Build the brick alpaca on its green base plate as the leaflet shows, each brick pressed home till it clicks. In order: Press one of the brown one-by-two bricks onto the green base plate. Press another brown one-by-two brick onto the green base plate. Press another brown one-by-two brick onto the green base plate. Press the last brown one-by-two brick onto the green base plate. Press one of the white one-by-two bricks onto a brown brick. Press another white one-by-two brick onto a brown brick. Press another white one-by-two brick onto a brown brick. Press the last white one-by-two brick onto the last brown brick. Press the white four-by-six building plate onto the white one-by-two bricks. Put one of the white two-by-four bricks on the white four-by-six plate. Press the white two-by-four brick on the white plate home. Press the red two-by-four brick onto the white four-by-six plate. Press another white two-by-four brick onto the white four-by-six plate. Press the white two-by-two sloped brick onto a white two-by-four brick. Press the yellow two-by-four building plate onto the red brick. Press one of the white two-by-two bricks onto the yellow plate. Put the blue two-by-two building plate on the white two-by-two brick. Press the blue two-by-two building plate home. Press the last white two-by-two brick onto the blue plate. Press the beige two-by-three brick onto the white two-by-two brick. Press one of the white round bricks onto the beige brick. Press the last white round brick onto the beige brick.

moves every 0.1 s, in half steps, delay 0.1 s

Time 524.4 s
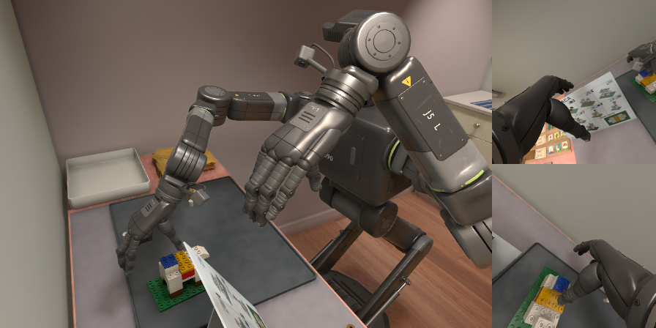C529 R451634380502600498417501445096t515490624i524603624m506604625r490540566l479539560e477579474 L514567345500600500584500554096t515512623i521394624m504394625r487393622l472396602e587574339

R473508488497500516500
R482516493
R493514499e502506491
R500510503e501502496
R502506504e501498498
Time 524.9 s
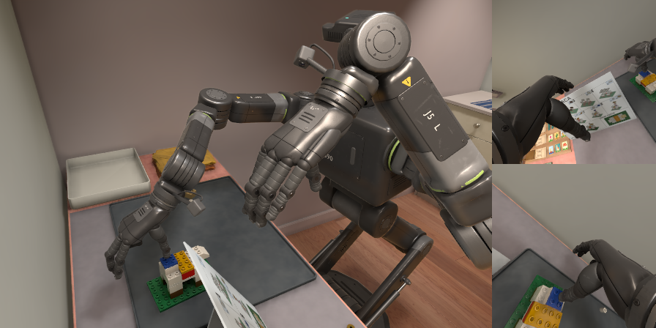C529 R446636377495600497417494445093t515493624i524601625m506601625r490540566l479539560e478580472 L514568344500600500584500554096t515512623i521394624m504394625r487393622l472396602e587575339

R502506504e500506500
R502508504e500508497
R502514504
R503518505
R503520505
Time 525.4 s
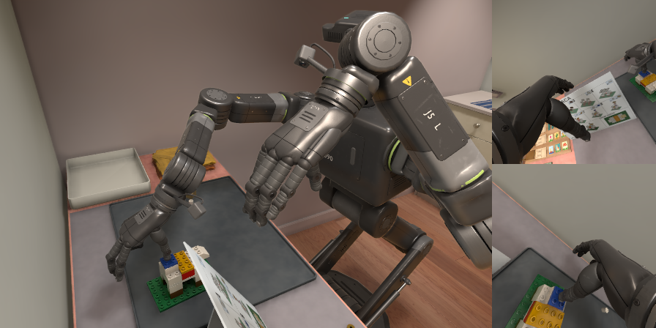C529 R446638377495600496417493445092t515493624i524601625m506601625r490540566l479539560e478581472 L515567345500600500584500554096t515512623i521394624m504394625r487393622l472396602e587575339

R503524505
Rt500499500
R502524507500500503500
Rt500498500
hold
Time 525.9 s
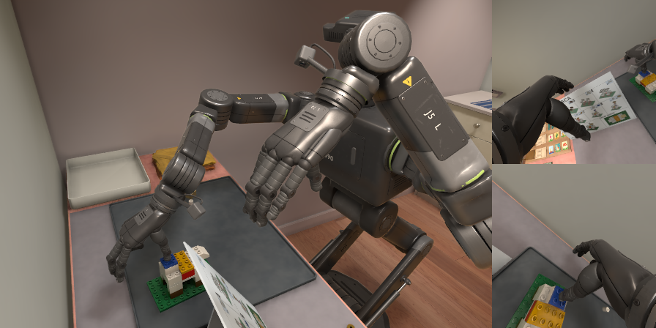C529 R446638378496600497417495445091t515494624i524601625m506601625r490540566l479539560e478581472 L515568345500600500584500554096t515512623i521394624m504394625r487393622l472396602e587575339

hold
R503516505
R502508504t499497499
R500500503
R499492504
R499484504t499497499
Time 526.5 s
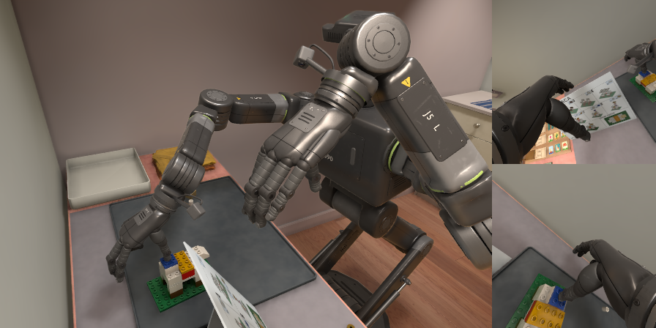C529 R446638377495600497417495445093t515493624i524601625m506601625r490540566l479539560e478581472 L514568344500600500584500554096t515512623i521394624m504394625r487393622l472396602e587575340

R499480504
R500484503
Rt500501501
R502496501t500502501
hold
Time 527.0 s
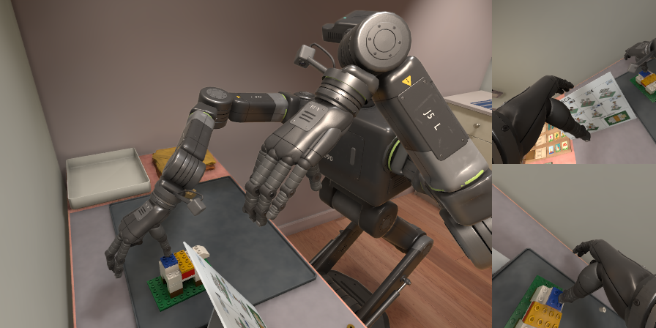C529 R446635378494600497417493445094t515491624i524601625m506601625r490540566l479539560e478580472 L514567345500600500584500554096t515512623i521394624m504394625r487393622l472396602e587575339

hold
R499486510t500506500i500493500m500494500
R498474524t500511500i500488500m500489500
R495472553500502500500t500511500i500488500m500488500e484474547
R495480581501504498500t500510500i500488500m500488500
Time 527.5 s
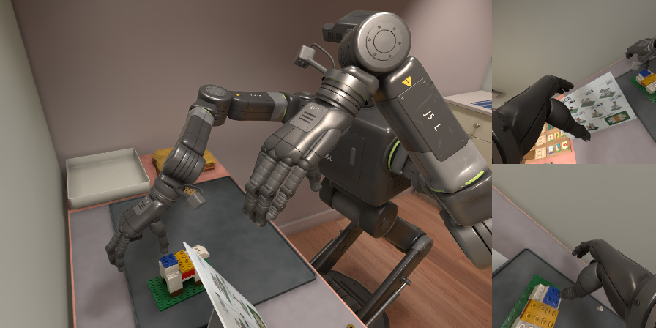C529 R446632380494600496417493445077t515500625i524592625m506593625r490540566l479539560e477578474 L514568344500600500584500554096t515512623i521394624m504394625r487393622l472396602e587575340

R492490603500506497500t500511500i500494500m500489500
R490498612501506496500t500504500i500495500m500495500
R492504613t500503500i500496500m500496500e481494604
R492506613503504497500t500503500i500497500e488496599
R492510613503506497500e493500599
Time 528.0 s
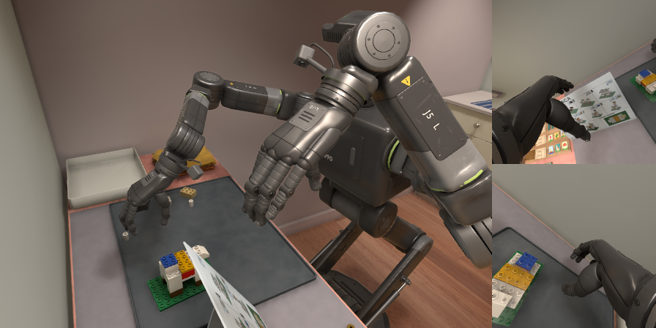C529 R443632408496600497414495449056t515510625i524581625m506581625r490540566l479539560e470574502 L514567345500600500584500554096t515512623i521394624m504394625r487393622l472396602e587575339

R492510613t500501500i500499500m500499500e499504598
R492514613501504498500t500507499i500495500m500495499r500500499l500500498e505508600
R491516610501504498500t500502500i500499500m500499500r500500501l501500500e510510597
R491520610503506497500t500500499i500501500m500501500
R493524609503506497500t500497500r500500501l500500501
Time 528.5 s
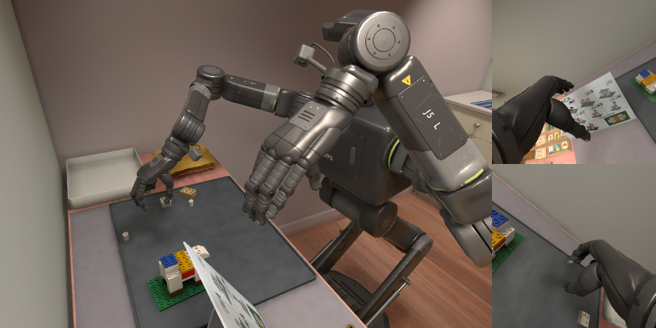C529 R440635433497600498412496452047t515516624i524578625m506578625r490540566l479539559e470575523 L514567345500600500584500554096t515512623i521394624m504394625r487393622l472396602e587574339

R491524607503506497500t500498500
R491530607
R492536606501504498500
R492542600501506498500e537524578
R495546584
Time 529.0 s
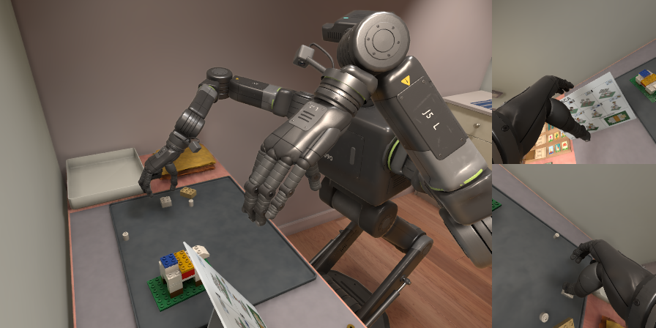C529 R437643460498600500410498456052t515513624i524580625m506580625r490540566l478539560e477582546 L514567345500600500584500554096t515512623i521394624m504394625r487393622l472396602e587575339

R496546561501504498500
R498544537
R500534518501502498500
R502518507
R502504501
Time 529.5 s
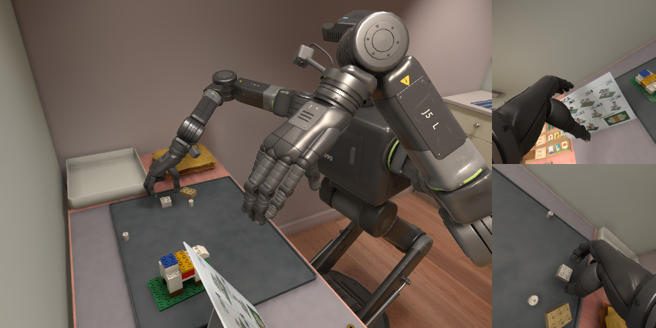C529 R436654472500600500409500458052t515513624i524580625m506580625r490540566l478539560e482587556 L514567345500600500584500554096t515512623i521394624m504394625r487393622l472396602e587575339

hold
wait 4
R503498497
hold
hold
hold
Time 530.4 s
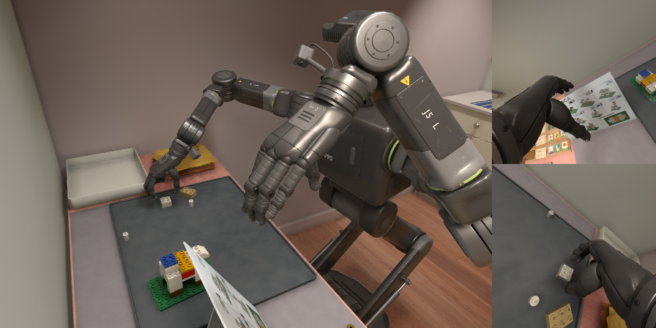C529 R436654471500600501409500458052t515513624i524580625m506580625r490540566l478539560e481587555 L514567345500600500584500554096t515512623i521394624m504394625r487393622l472396602e587575339

R503508500t500503500i500497500m500497500
R503518500t500505500i500495500m500495500
R501524498t500505500
R500522500t500505500i500495500m500495500
R502518501t500504500i500495500m500495500
R503510500t500504500i500495500m500495500
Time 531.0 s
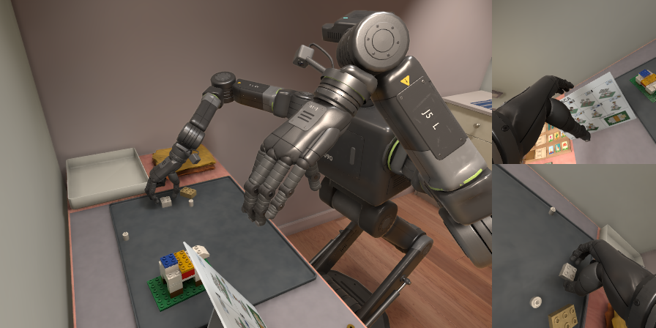C529 R436659471500600501409500459041t515519624i524574625m506574625r490540566l478539560e481589554 L514567345500600500584500554096t515512623i521394624m504394625r487393622l472396602e587575339

Rt500504500i500495500m500495500
R503500500t500504500i500495500m500495500
Rt500504500i500495500m500495500
Rt500504500i500495500m500495500
Rt500504499i500498499m500498499
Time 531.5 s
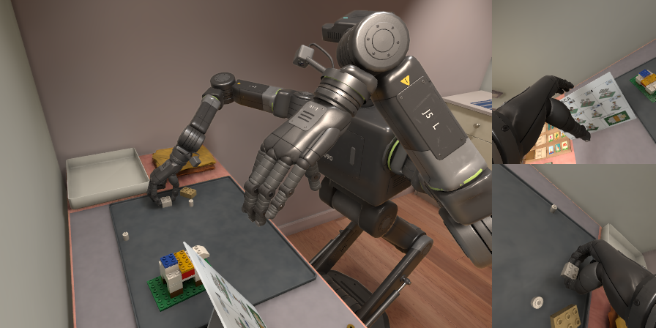C529 R436660471500600501409500458029t515523625i524567626m506567625r490540566l478539560e481589554 L514567345500600500584500554096t515512623i521394624m504394625r487393622l472396602e587575339

Rt501515496i499494498m500495497r500500498l500500498
Rt502525493i499490497m500490496r500500497l501500497
Rt502527491i498488496m500488495
Ri498487496r500500497l501501497
Ri498486496m499487495r500500497
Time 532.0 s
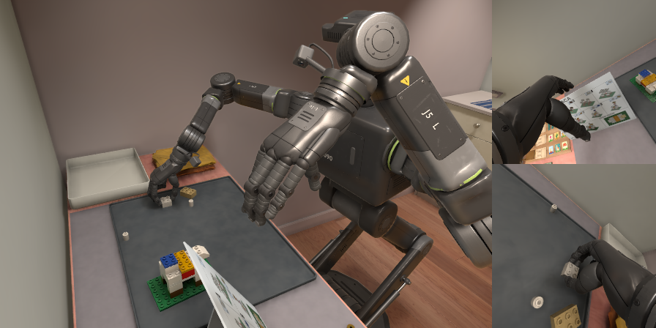C529 R436660471500600501409500458026t515526624i523567625m507567625r490540563l479539557e481589554 L514567345500600500584500554096t515512623i521394624m504394625r487393622l472396602e587575339

Rt503525492l500500498
R501488498r500500497l500500498
R503470497
R505448481497498500500r500500497l500501498e498482496
R511432459e488470477
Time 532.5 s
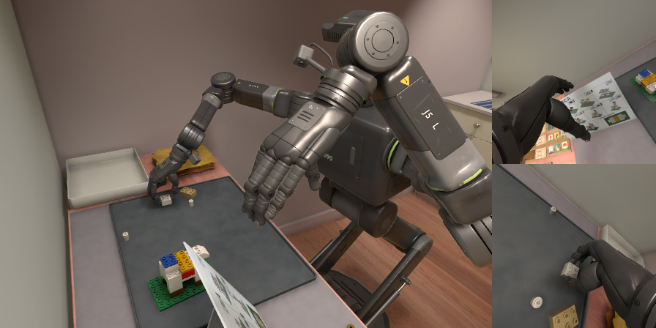C529 R436655470500600500409500458026t515526624i523567625m506567625r491540559l479540554e481587554 L514567345500600500584500554096t515512623i521394624m504394625r487393622l472396602e587575339

R517428433500496500500
R522432414500494500500r499501498l500501498
R525442404
R526448397500496500500
R527456392500496500500r500502499e469468406
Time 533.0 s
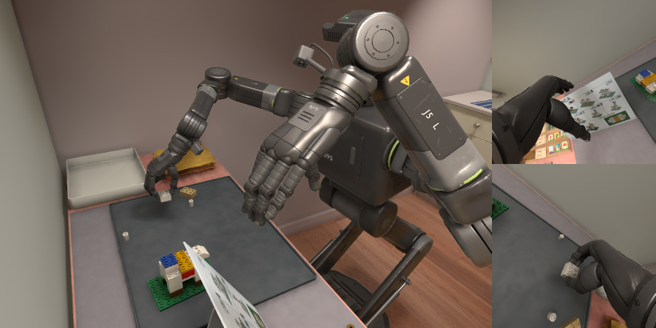C529 R441641452500600499411500455026t515526624i523567625m506567625r490541557l478541551e476581543 L514568345500600500584500554096t515512623i521394624m504394625r487393622l472396602e587575339

R527462392500494500500e476464401
R527466392
R529468391499496502500
R529474391499496502500
R527476390499494502500e499484395
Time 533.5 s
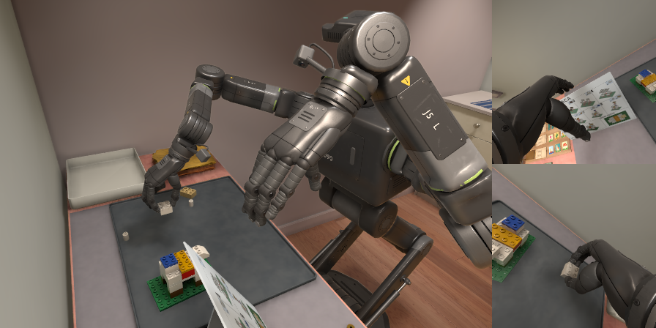C529 R449632421500600499413500451026t515526624i523567625m506567625r490543556l478541551e470573513 L514567345500600500584500554096t515512623i521394624m504394625r487393622l472396602e587575339

R528480388498494499500
R528482388
R527490392500496500500
R525494396499496502500e522504399
R522504414499496502500e522508414
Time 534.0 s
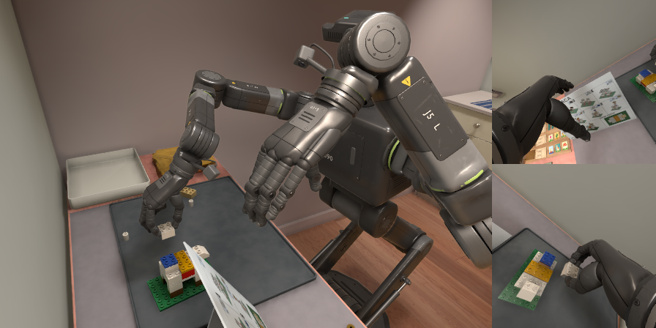C529 R455629396501600500415501448026t515526624i523567625m506567625r490543556l478541551e472572492 L514568345500600500584500554096t515512623i521394624m504394625r487393622l472396602e587575339

R516514438497496500500e517512439
R510520466
R503516487
R500510500
R500506503
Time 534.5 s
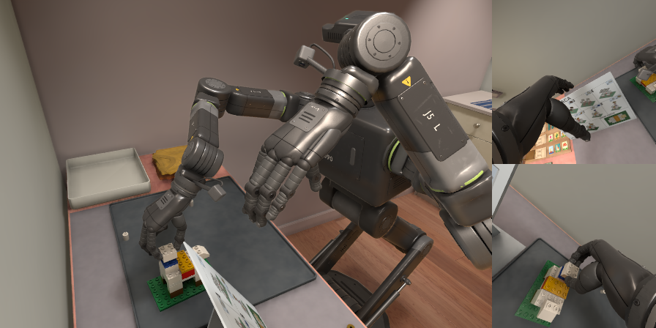C529 R458633385501600499416500446026t515526624i523567625m506567625r490543556l478541551e476575478 L514567345500600500584500554096t515512623i521394624m504394625r487393622l472396602e587575340

hold
hold
hold
R502498504
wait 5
R499498504
hold
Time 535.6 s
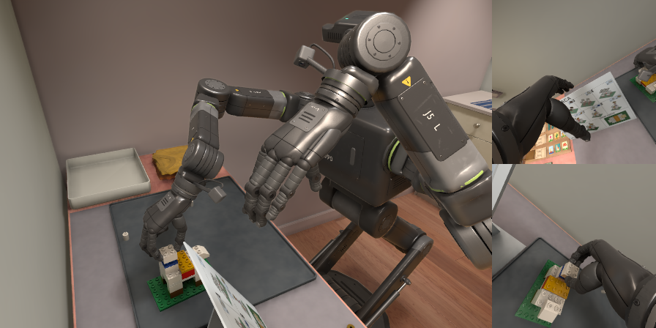C529 R458634385501600499416500446026t515526624i523567625m506567625r490543556l478541551e476575478 L514568345500600500584500554096t515512623i521394624m504394625r487393622l472396602e587575339

hold
hold
hold
R502500504
hold
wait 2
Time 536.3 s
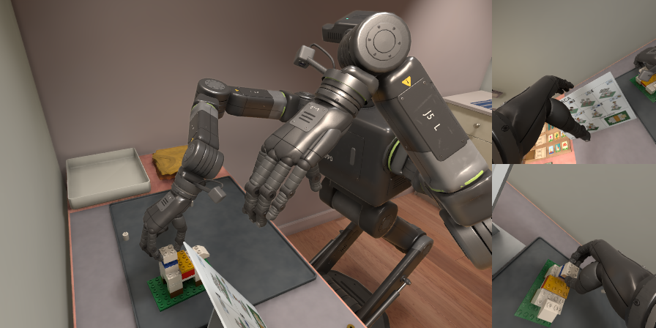C529 R458634385501600499416500446026t515526624i523567625m506567625r490543556l478541551e476575479 L514568345500600500584500554096t515512623i521394624m504394625r487393622l472396602e587575339

R500500503
R500504503502498501500
R500506503t501526492
R500506503
R500506503
R502508504
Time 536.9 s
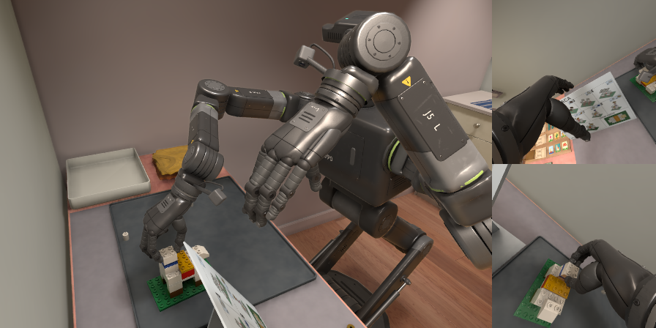C529 R458635385500600499416500446026t515526624i523567625m506567625r490543556l478541551e476576479 L514568345500600500584500554096t515512623i521394624m504394625r487393622l472396602e587575339

R502512504
R502518504
R502522504
R500524503
R502522504
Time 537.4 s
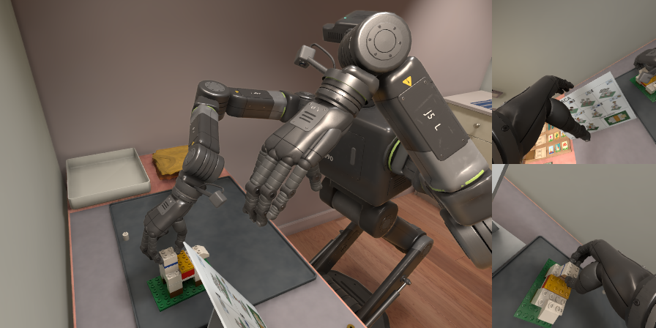C529 R458637385500600499416499446026t515526624i523566625m506566624r490543556l478541551e476577478 L515567345500600500584500554096t515512623i521394624m504394625r487393622l472396602e587575339

R502522504t503526491
R502522504501500498500
hold
hold
R502516504t501514497i499493498m500494498
R502510504t500500501i500500501m500499500
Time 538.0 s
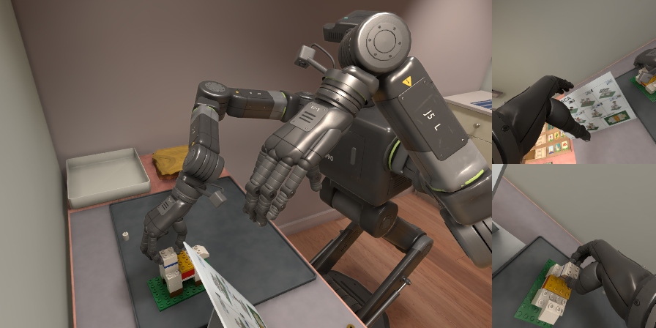C529 R458637385500600498416499446026t515525624i523566625m506566624r490543556l478541551e476577478 L515568345500600500584500554096t515512623i521394624m504394625r487393622l472396602e587575339

R502504504t500499500i500501500m500501500
R502498504t500499500i500502500m500502500
Rt500499499i500502499m500502500
R503488505t500498500i500503500m500503500
R502478504t500492500i500509500m500508500r500500503l500500502
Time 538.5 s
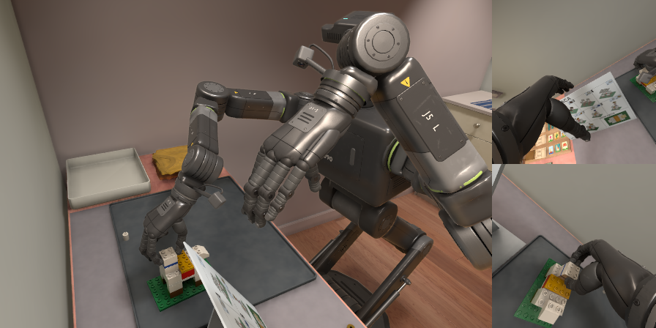C529 R458637385500600499416500446032t515522624i523569625m506569624r490543556l478541551e476577479 L514567345500600500584500554096t515512623i521394624m504394625r487393622l472396602e587575339

R501464508499502502500t500487500i500514500m500514500r500499504l500499503
R500458534500512500500t500486500i500515500m500515501r500498507l501498506e498472524
R499458567500520500500e493464546
R496470596500526500500r500500504l500500503e488468568
R497482610500530500500m500502500r500500502l500500502e487476575
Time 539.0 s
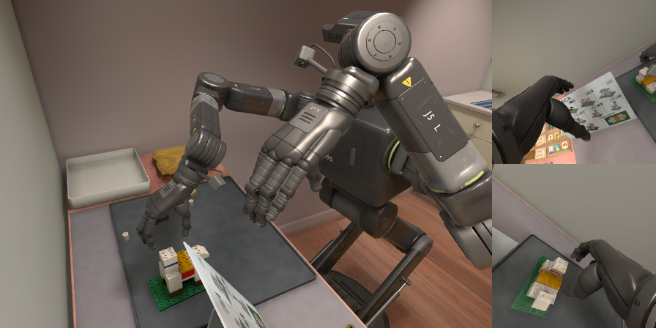C529 R458629393500600499411499454063t514508624i523586625m506586625r490541563l479539557e475572484 L514567344500600500584500554096t515512623i521394624m504394625r487393622l472396602e587575339

R496496614501530498500r500500502l500500502e487486581
R497500612501530498500e490492578
R496504614501530498500r500500502e495496581
R498508615501530498500l500500501e497500578
R498512615503530500500e500504575
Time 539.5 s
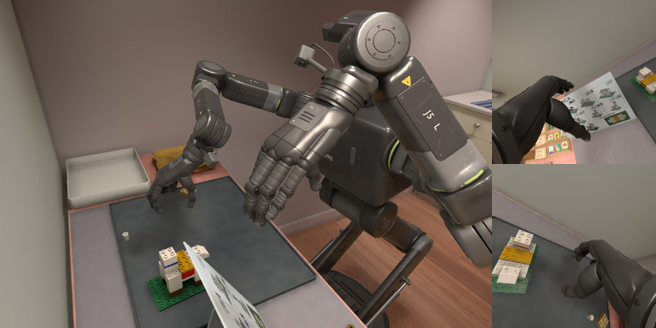C529 R456628424500600499402500481065t514507624i523586625m506587625r490541566l479539559e471568508 L514567345500600500584500554096t515512623i521394624m504394625r487393622l472396602e587575339

R497514612503530500500e501510577
R497516612501530498500e507508576
R496520611501530498500r500499500
R497524612500530500500
R497526610500530500500
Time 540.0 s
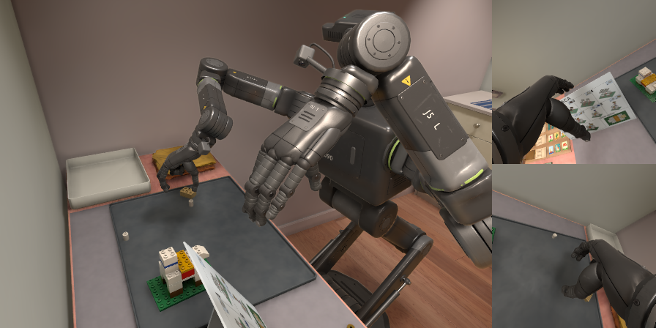C529 R454632449500600499400500504065t514507624i523586625m506587625r490540566l478539560e472569524 L514567345500600500584500554096t515512623i521394624m504394625r487393622l472396602e587574339

R497530607501530498500
R498534605503530500500
R499542601503530500500e522528568
R499548595501530498500e524526559
R498554577500526500500
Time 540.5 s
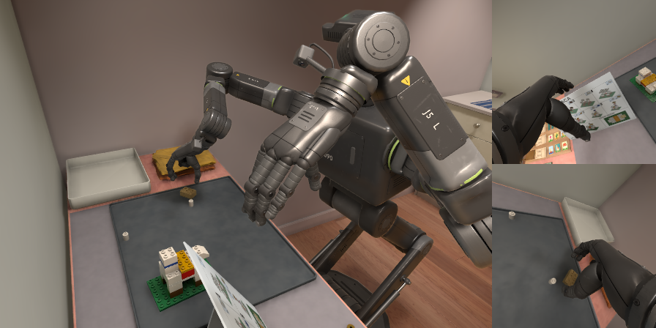C529 R453643477500600500405500532065t514507624i523586625m506587625r490540566l478539560e478578547 L514567345500600500584500554096t515512623i521394624m504394625r487393622l472396602e587575339

R498556558502522501500
R500548534502516501500
R502534517501510498500
R502518504500504500500
R503506500500502500500
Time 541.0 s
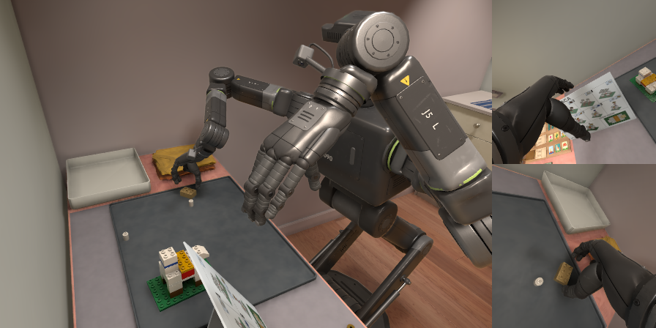C529 R452654486500600500410500544065t514507624i523586625m506587625r490540566l478539560e479583551 L514567345500600500584500554096t515512623i521394624m504394625r487393622l472396602e587575340

hold
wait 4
R501498498
hold
hold
hold
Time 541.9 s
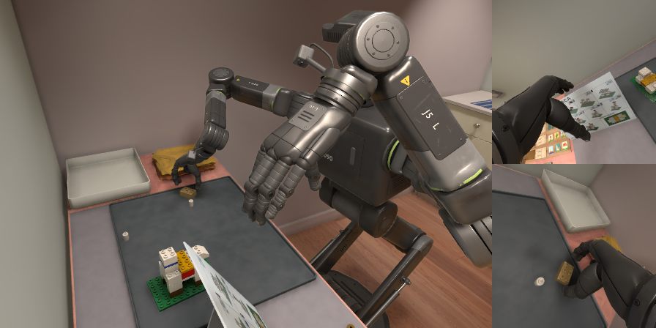C529 R452654486500600500410500544065t514507624i523586625m506587625r490540566l478539560e479583550 L514567345500600500584500554096t515512623i521394624m504394625r487393622l472396602e587575339

R503508500t501506500i500494500m500495500
R503518500
R501524498t500506500i500494500m500495500
R500524500t500505500i500495500m500495500
R502518501t500504500i500495500m500495500
R502510501t500504500i500495500m500495500
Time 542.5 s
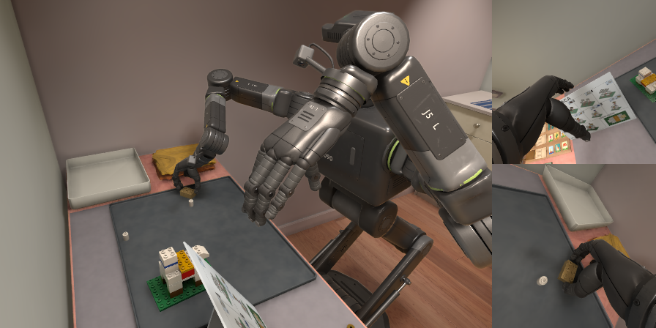C529 R452659485500600500410500544050t515514624i523579625m506580625r490540566l478539560e478585549 L514567345500600500584500554096t515512623i521394624m504394625r487393622l472396602e587575339

R502504501t500504500i500496500m500495500
R502500501t500504500i500501500m500495500
Rt500499500m500498500
Rt501509499i500495500m500496499r500500499l501500499
Rt501520497i499489499m500491497r500500497l501500497
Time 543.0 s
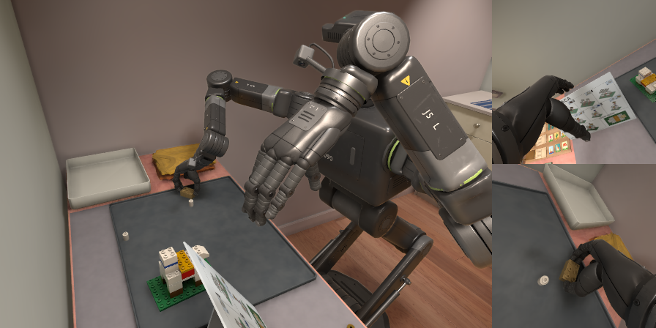C529 R452660485500600500410500544045t515516624i523576625m506576626r490540566l479539560e478586549 L514567345500600500584500554096t515512623i521394624m504394625r487393622l472396602e587575339

Rt502528494i499486498m500487496
Rr500500497
Rt502528493i499486497m499486496r500500497l500500498
Rr500500497l500500498
Rr500500497l500500498
Rr500500497l500501498
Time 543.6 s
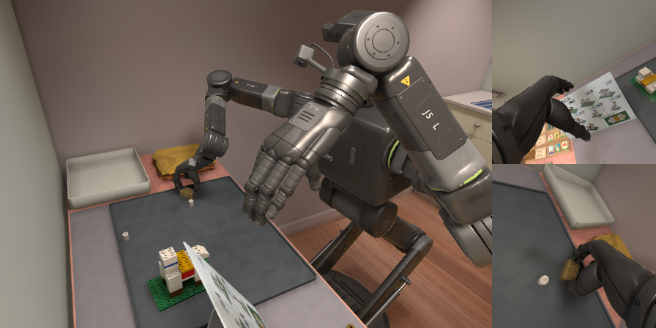C529 R452660485500600500410500544042t515518624i524575625m506575625r490540561l479540555e478586549 L514567345500600500584500554096t515512623i521394624m504394625r487393622l472396602e587575339

R501488498500498500500
R503472497500494500500r500501497l500501498e505486504
R503450481500488500500e501476496
R503430459499480502500e497468485
R504426433500474500500r499501499l500501498
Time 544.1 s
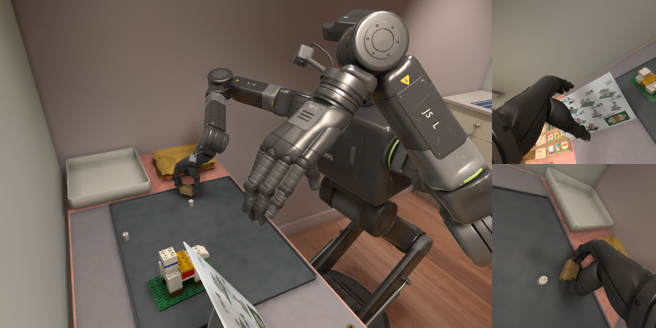C529 R452654483500600500408500539042t515518624i524575625m506575625r490540557l479541552e478582548 L514567345500600500584500554096t515512623i521394624m504394625r487393622l472396602e587575339

R502426410500470500500
R504440399500470500500
R503446393499470502500r500502499e478462424 Le500498500
R503450390499470502500
R505456392500470500500
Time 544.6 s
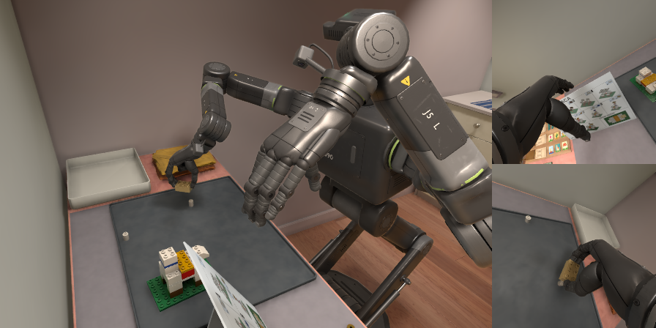C529 R453639462500600500401500517042t515518624i524575625m506575625r490542556l478542551e474574536 L514568345500600500584500554096t515512623i521394624m504394625r487393622l472396602e587574339

R504460389500468500500
R504466386500468500500e491478417
R502468385499470502500e495478415
R504470386497470500500
R504472386497470500500
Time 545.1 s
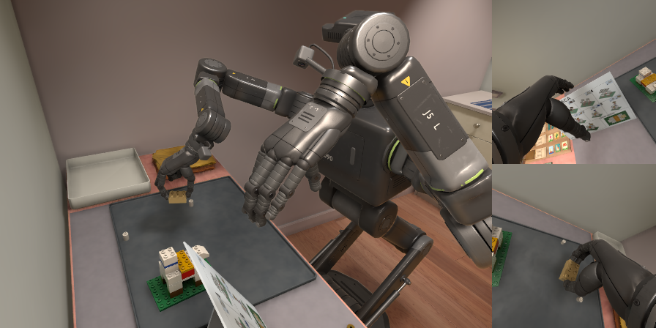C529 R454630434500600501400500491042t515518624i524575625m506575625r490543556l478542551e471568515 L514568345500600500584500554096t515512623i521394624m504394625r487393622l472396602e587575339

R504478386498468499500
R502480385499470502500e509498411
R502482385499470502500
R503488388499470502500
R503496393497472500500
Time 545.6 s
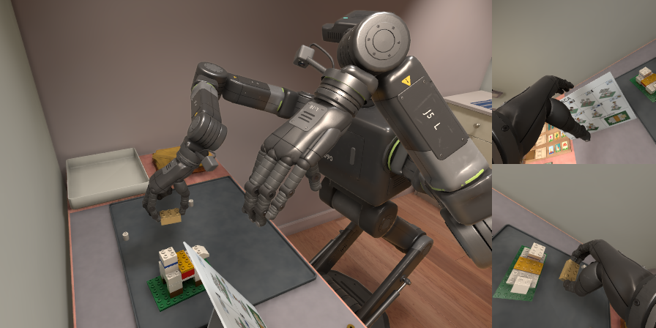C529 R455625405500600500406500465042t515518624i524575625m506575625r490543556l478542551e474567493 L514567345500600500584500554096t515512623i521394624m504394625r487393622l472396602e587574339

R502504410497476500500
R503514434499482502500
R500518463499488502500e508516468
R499516486e504508483
R497510500
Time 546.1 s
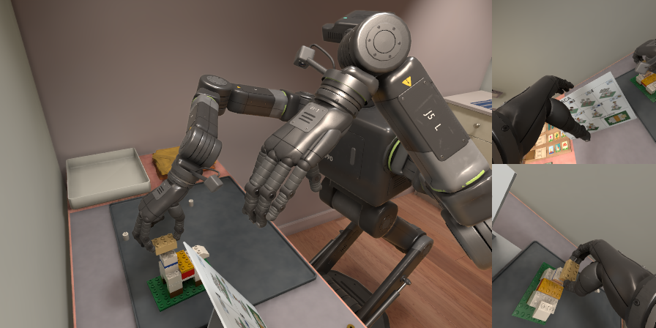C529 R457627384500600500415500448042t515518624i524575625m506575625r490543556l478542551e477572477 L514568344500600500584500554096t515512623i521394624m504394625r487393622l472396602e587574339

R502506504
R502502504
hold
hold
hold
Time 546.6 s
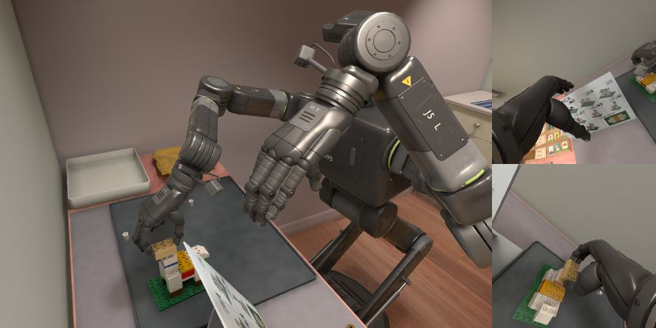C529 R456629384500600500415500447042t515518624i524575625m506575625r490543556l478542551e477573477 L514568345500600500584500554096t515512623i521394624m504394625r487393622l472396602e587574339

hold
R500498503
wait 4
R501498506
hold
hold
hold
R500498503
R500500503
hold
